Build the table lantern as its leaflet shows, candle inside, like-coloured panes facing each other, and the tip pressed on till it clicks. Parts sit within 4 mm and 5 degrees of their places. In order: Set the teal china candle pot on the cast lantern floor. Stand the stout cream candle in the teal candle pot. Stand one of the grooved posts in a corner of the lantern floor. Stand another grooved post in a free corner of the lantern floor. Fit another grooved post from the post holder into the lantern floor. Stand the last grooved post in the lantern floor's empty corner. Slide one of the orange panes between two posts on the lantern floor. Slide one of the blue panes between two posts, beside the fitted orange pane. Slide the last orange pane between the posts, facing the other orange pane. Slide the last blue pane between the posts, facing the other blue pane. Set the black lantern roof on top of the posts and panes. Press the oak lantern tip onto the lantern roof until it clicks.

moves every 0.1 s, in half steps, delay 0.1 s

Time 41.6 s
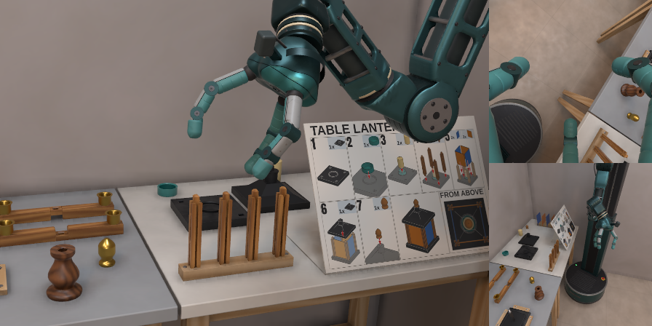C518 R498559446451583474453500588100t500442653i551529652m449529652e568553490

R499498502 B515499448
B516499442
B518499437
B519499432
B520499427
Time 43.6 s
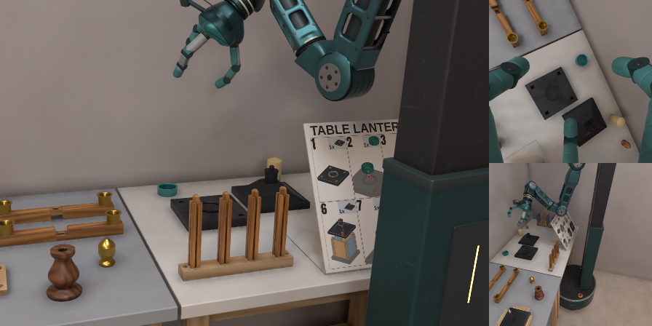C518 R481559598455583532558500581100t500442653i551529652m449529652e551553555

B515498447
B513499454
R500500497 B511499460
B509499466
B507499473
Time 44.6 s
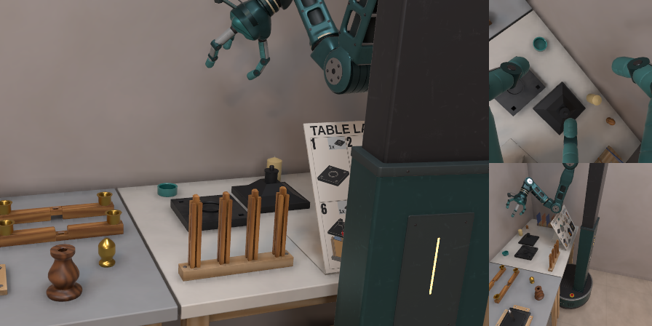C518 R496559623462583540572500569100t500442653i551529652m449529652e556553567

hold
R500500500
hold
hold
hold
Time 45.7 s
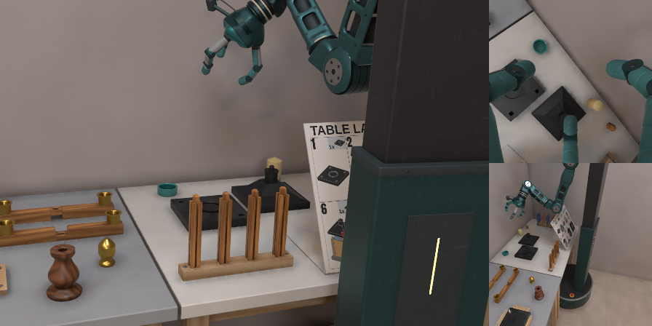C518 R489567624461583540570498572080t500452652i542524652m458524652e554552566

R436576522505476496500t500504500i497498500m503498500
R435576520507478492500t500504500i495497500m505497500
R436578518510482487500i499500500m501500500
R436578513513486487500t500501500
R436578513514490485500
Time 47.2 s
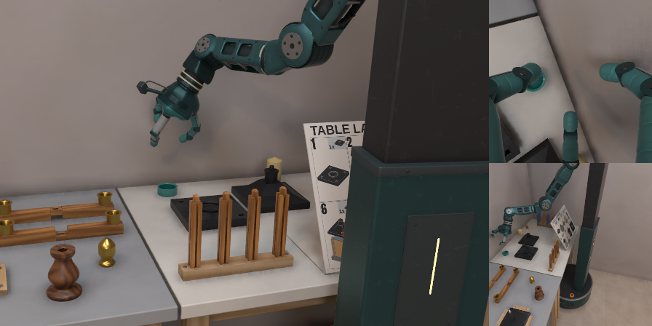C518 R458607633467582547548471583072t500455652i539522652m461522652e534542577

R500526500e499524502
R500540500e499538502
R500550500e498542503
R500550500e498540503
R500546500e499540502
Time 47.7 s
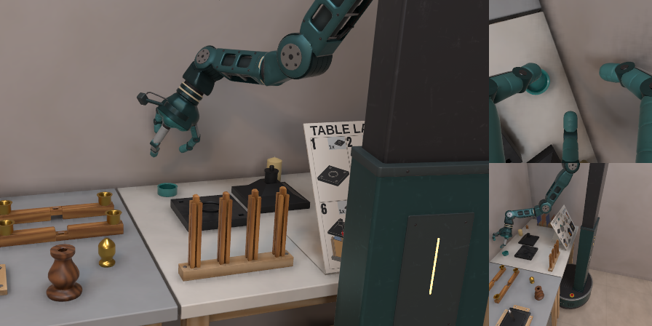C518 R458617633467582547548471583072t500455652i539522652m461522652e533551577

R500540500e499540502
R500538500e500540500
R500538500e500540500
R500534500e500542500
R500520500e503538499
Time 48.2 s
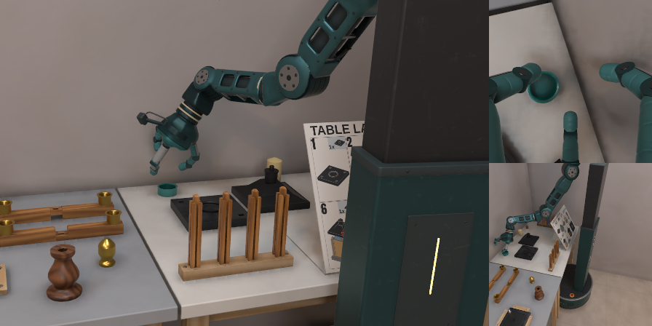C518 R458628633467582547548471583072t500455652i539522652m461522652e533562577

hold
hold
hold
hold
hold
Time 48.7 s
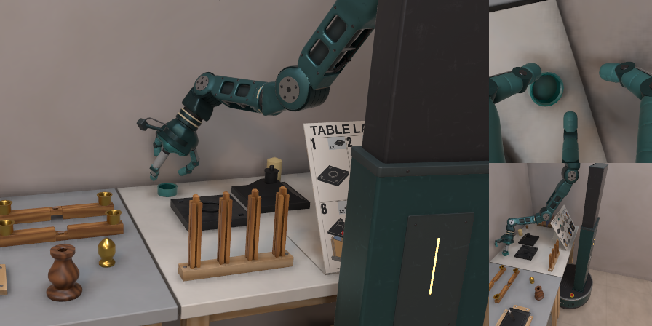C518 R458629633467582547548471583072t500455652i539522652m461522652e533564577

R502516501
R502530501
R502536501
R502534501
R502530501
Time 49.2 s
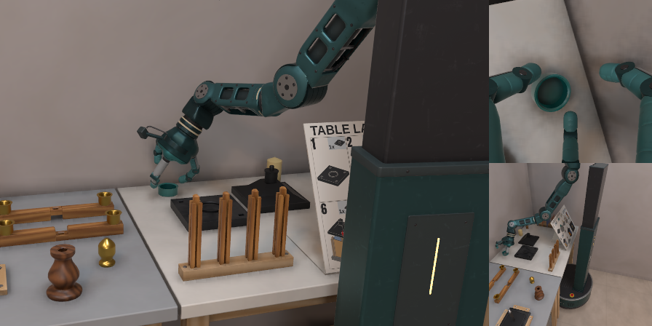C518 R458636633467582547548471583072t500455652i539522652m462522652e532563578

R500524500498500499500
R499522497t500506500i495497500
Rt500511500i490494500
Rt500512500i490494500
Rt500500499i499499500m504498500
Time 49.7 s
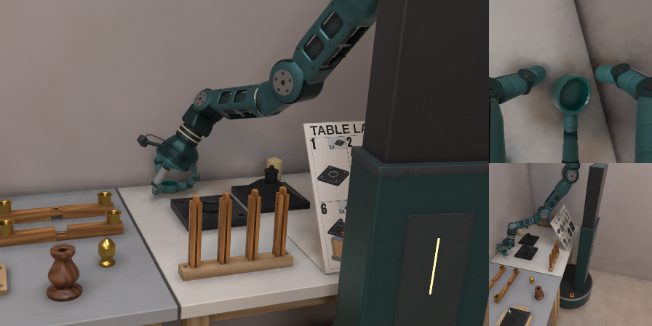C518 R458639633468582547547471583060t500465653i531518652m461523652e530561580

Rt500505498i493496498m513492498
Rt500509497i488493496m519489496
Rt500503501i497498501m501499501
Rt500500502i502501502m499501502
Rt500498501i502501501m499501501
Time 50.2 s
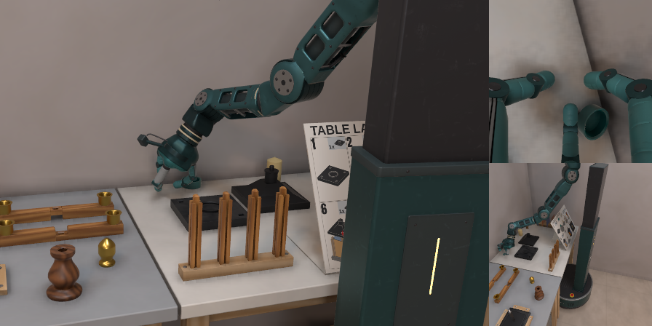C518 R458639633468582547548471583046t500469652i525514652m471517652e531561580

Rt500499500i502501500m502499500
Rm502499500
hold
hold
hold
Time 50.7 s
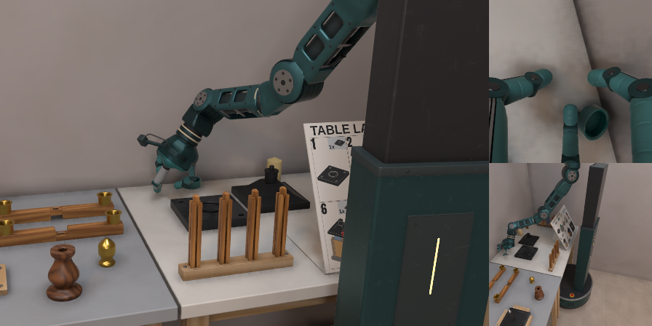C518 R458639633468582547548471583046t500468652i527515652m473516652e531561580

hold
R500480500
R502458501501496503500t500497500i504502500m497502500
R509448501503480506500t500491500i509505500m492505500
R518448501504462509500t500489500i510506500m490506500
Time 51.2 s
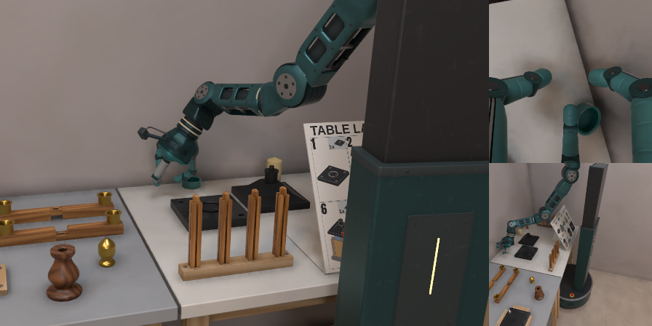C518 R459632633463581546543471586053t500465652i530517652m470517652e534564578

R531440514507452511500
R542436532511450513500
R550454548515454518500
R553478557517460522500
R543504549515470523500
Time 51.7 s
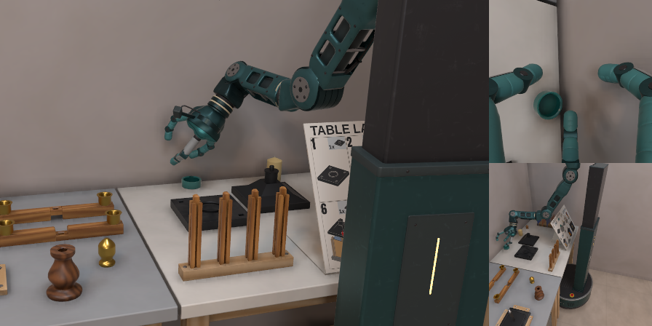C518 R469619641436569533510465593070t500457652i537521652m462522652e543565584

R528520535510480518500
R513518517507490509500
hold
R500500500
hold
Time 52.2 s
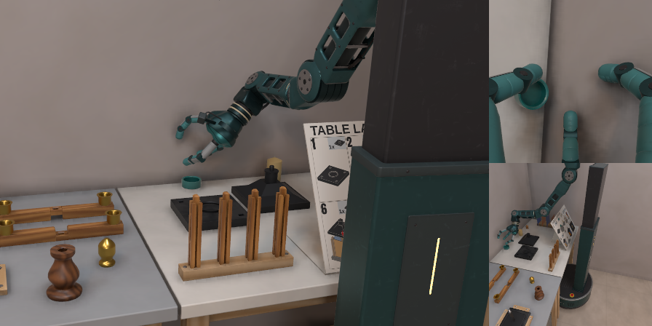C518 R472622646427562530504461592070t500457652i537522652m462522652e545563589

hold
R500510500e500510500
R500526500e500526500
R500536500e500538500
R500534500e500538500
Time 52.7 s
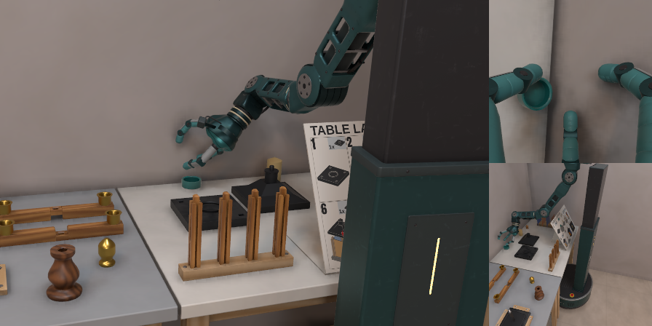C518 R472627646427562530504461592070t500457652i537522652m462522652e545567589

R500522500e500524500
hold
hold
hold
hold
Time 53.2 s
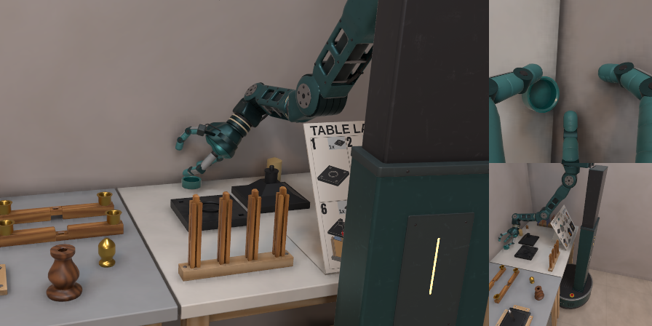C518 R472629646427562530504461592070t500457652i537522652m462522652e545570589

hold
R500514500
R500526500
R500532500
R500532500
R502528501
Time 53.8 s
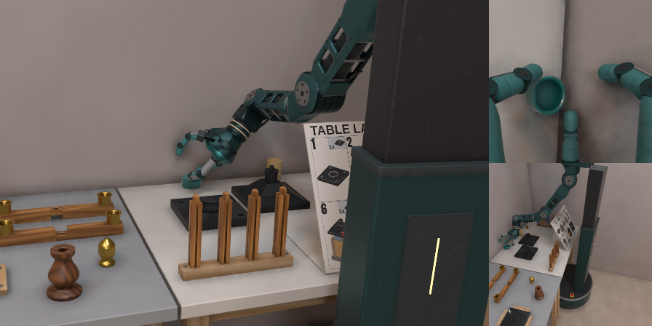C518 R472635646427562530504461592070t500457652i537522652m462522652e544568591

R502520501
R500510500
R500504500
hold
Rt500502500i498499500m502499500
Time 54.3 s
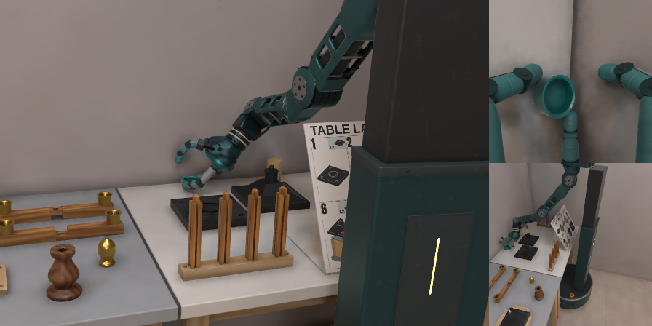C518 R472638646427562530504461592070t500457652i537522652m462522652e543567593

Rt500508500i493496500m507496500
Rt500511500i490494500m510494500
Rt500502500i497498500m504498500
Rt500505499i493496498m508496498
Rt500509497i490494496m513493495
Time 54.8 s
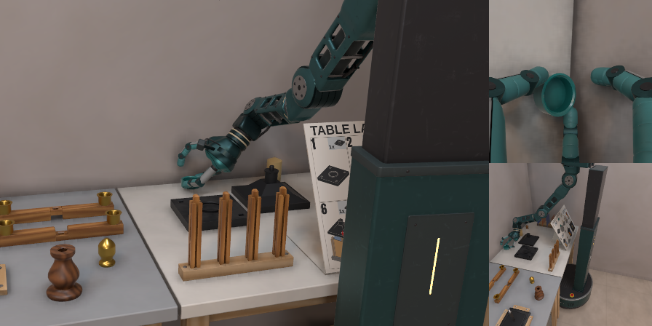C518 R472638646427562530504461592055t500463652i530517652m468518653e543567593

Rt500511497i489494496m513492495
Rt500513497i491495497m514492496
hold
hold
Rt500511497i499499500
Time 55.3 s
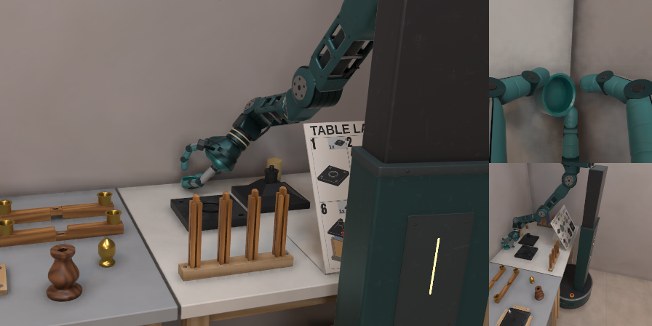C518 R472638646427562530504461592044t500465652i518510648m469518652e543567593

R500498500
R500492500e500494500
R500480500e500480500
R500464500e500464500
R500452500e501458498
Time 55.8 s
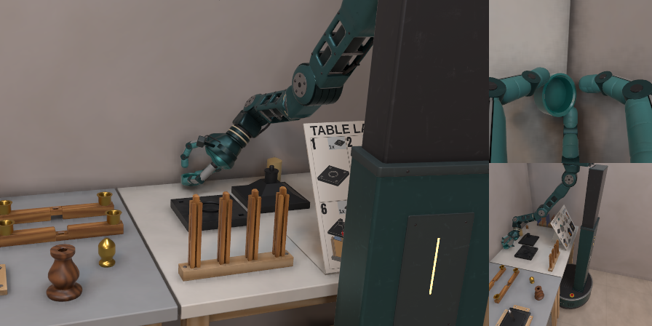C518 R472634646427562530504461592044t500465652i517510648m469518652e543563593

R501444498e504462493
R501446498e504462493
R500452500e501458498
R500458500e499456502
R500458500e499456502
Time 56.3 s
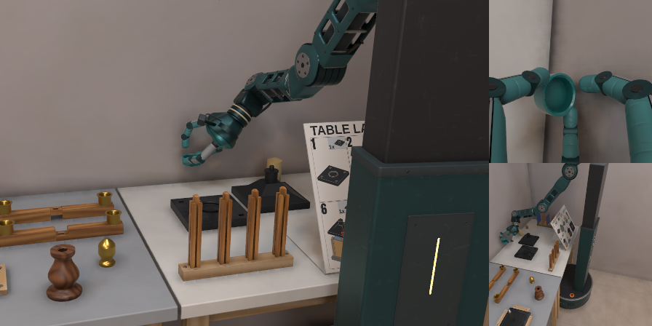C518 R472621646427562530504461592044t500465652i517510648m469518652e544552592

R500456500e500456500
R500454500e500456500
R500456500e499456502
R500458500e499456502
R500462500e498454503
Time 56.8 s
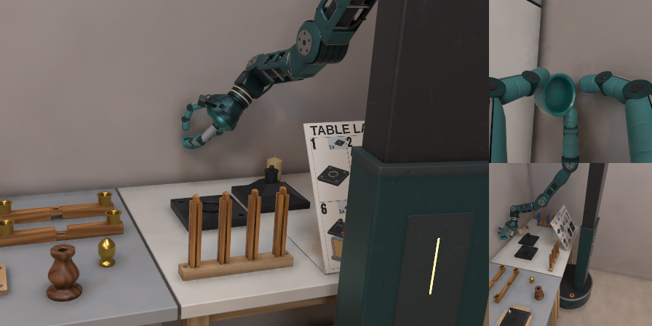C518 R472609646427562530504461592044t500465652i517510648m469518652e544540592

R500474500e497454510
R500488500e498472508
hold
hold
hold
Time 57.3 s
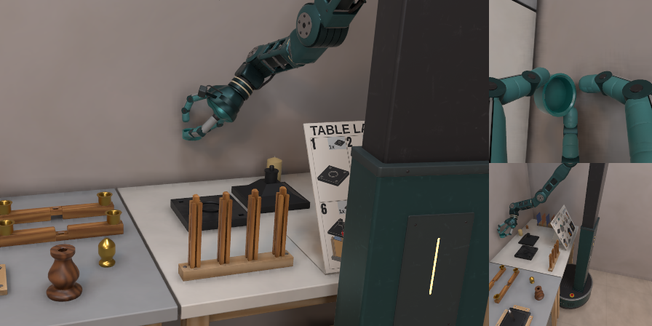C518 R472606646427562530504461592044t500465652i517510648m469518652e543534593

hold
R505496484500496500500
R510494464500492500500
R518498438500486500500
R522502420499482502500
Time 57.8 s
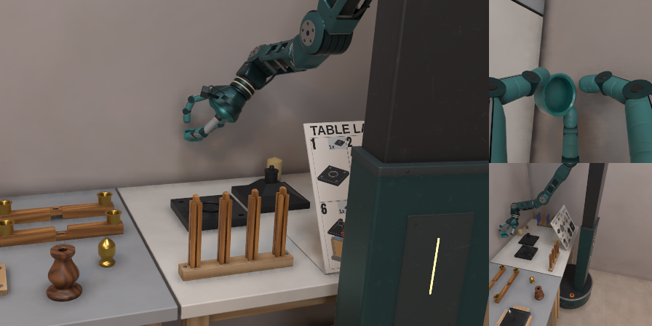C518 R474605639426562526499461592044t500465652i517510648m469518652e546540586

R526512409501476503500
R526522409502472501500
R525536415500468500500
R523548421500466500500
R521558424500468500500
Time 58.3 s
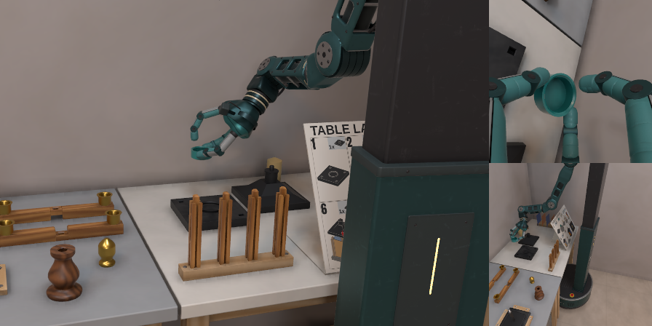C518 R481613616421561506476460589044t500465652i517510648m469518652e552546574

R522562427498472499500
R520560431498480499500
R520556435500486500500
R516544449500492500500
R511532465
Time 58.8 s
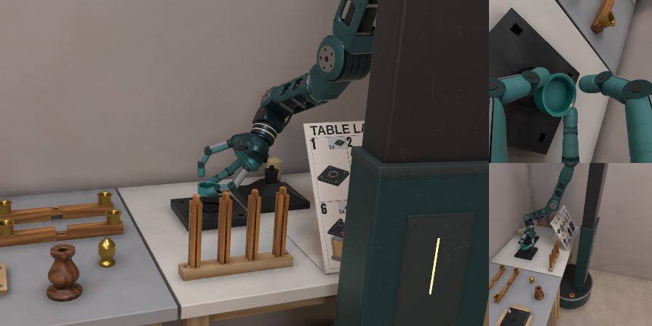C518 R486628598421561492461461583044t500465652i517510648m469518652e553548571

R506516482
hold
hold
hold
R501502503
R500504504
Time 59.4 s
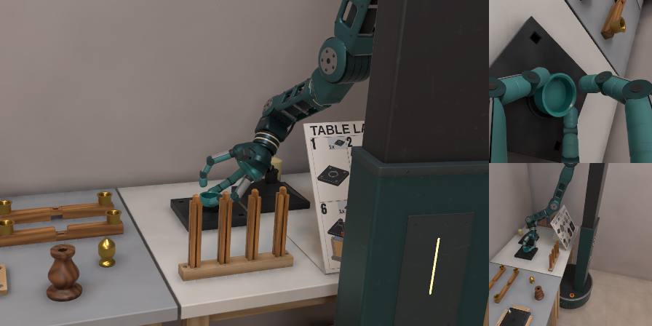C518 R487630596422562492461461583044t500465652i517510648m469518652e553548570

R500506507
R500506507500498500500
R500508504
R499510502501500498500
R500510500
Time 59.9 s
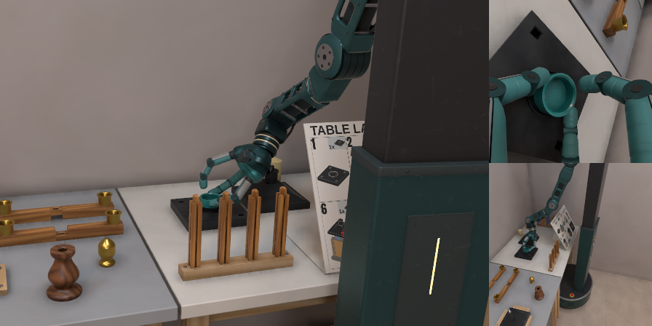C518 R487632597422562492460461583044t500465652i517510648m469518652e551546574

R501510498
hold
R500504500
R500502500
hold
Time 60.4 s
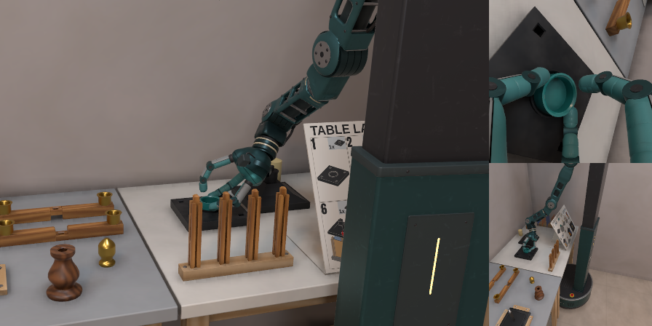C518 R487633597422562492460461583043t500465652i517510648m469518652e550546575

hold
Rt500506498m507496498
Rt500499500m501500500
Ri501501500m499500500
Rt500498500i502501500m499501500
Rt500498500i503502500m498501500
Rt500498500m498501500
Rt500495500i511506503m496503500
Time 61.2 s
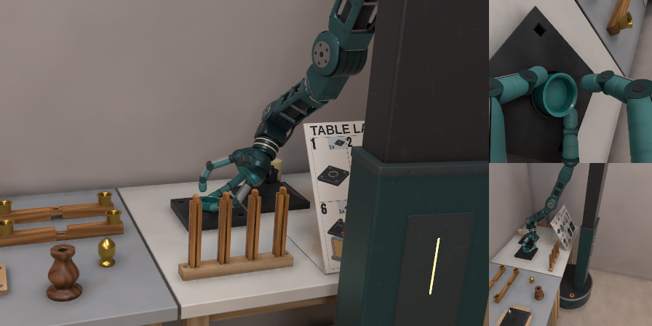C518 R487633597422562492460461583050t500462652i520511648m466519652e550546575

Rt500496500i513508504
Ri512507503m499501500
Rt500501500i508504502
Rt500501500m501499500
hold
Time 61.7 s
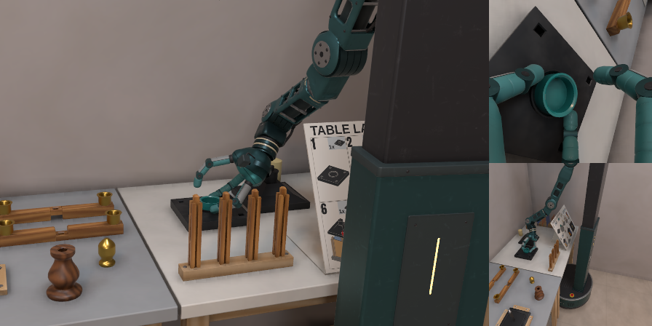C518 R487633597422562492460461583065t500459652i535520652m464521652e550546575

Ri501501500
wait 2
R499480502
R499458502
R502452501500504500500
R503458502499512497500t500502500i499500500m502499500
R505464515499526495500t500503499i496498499m504497499
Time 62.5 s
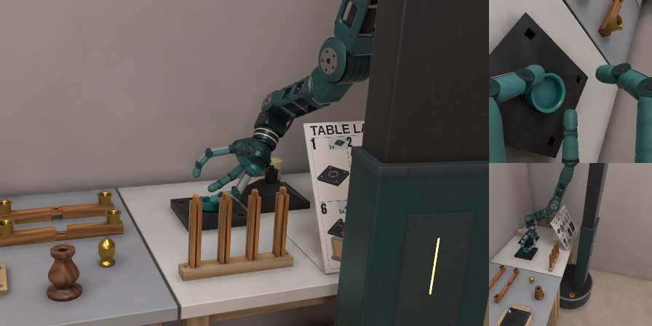C518 R487626598422563494462461584065t500459652i535520652m464521652e556549566

R505464526496540491500t500501500i499500500m501499500
R509462536495548488500
R512462542494550487500
R516462547494552487500
R520460549493552489500
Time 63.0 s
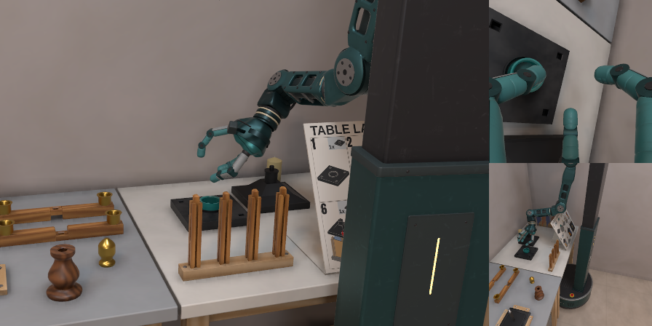C518 R490616607432571520493467594062t500460652i534519652m466520652e561552557

R525460552490552489500
R528460558489550491500
R537462564489550491500
R545466569491552492500
R556478575492552493500
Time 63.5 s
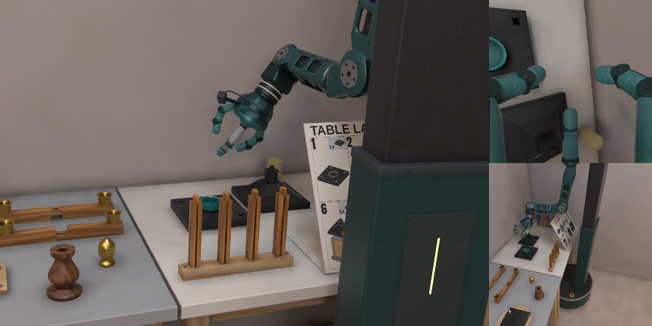C518 R498606623454579540534474591062t500460652i534520652m466520652e562552558

R564490580494552494500
R568508582498552496500
R564522580500552496500
R560536575500552496500
R553546571503554495500
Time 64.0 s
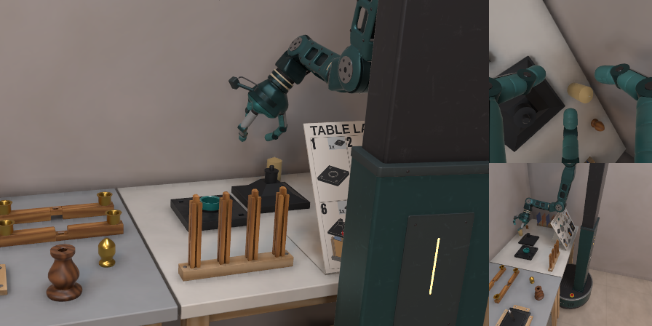C518 R516607644480583553571475566062t500460652i534520652m466520652e562550564

R546552567503554495500
R539552560503550495500
R528546547502542497500
R517538531502530497500
R507522516501516498500
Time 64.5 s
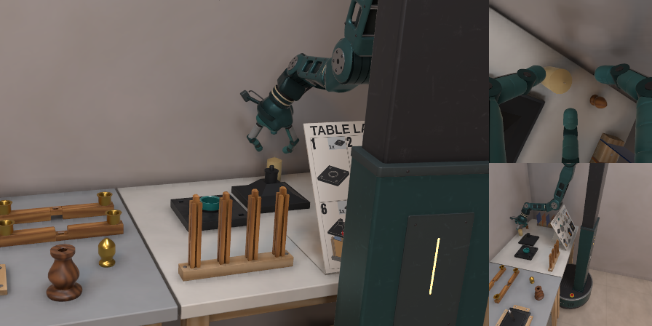C518 R527620660507582557591472529062t500460652i534520652m466520652e559548573

hold
hold
hold
hold
R502516501
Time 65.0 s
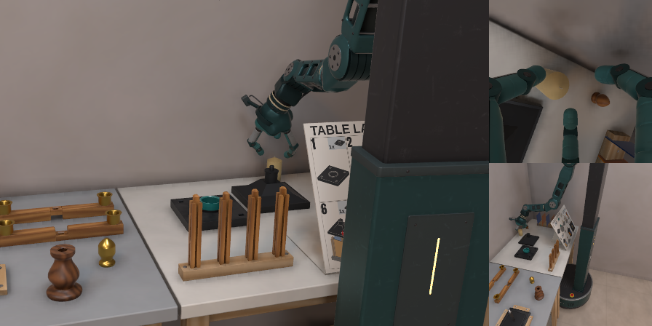C518 R527621661510582557592471525062t500460652i534520652m466520652e558547574

R502532501
R502540501
R500538500
R500536500
R500532500
